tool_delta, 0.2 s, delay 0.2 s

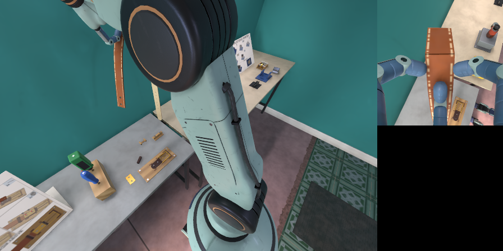R -225 160 549, 26 68 69, 69 37 -63, 27, tips 0 -27 133, 23 14 134, -9 6 127. Base. Head -47 50. Camera 767, 0 77 64, 100 0 0

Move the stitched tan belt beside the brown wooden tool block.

R533487473505505499485t500510494i491488492m500500500
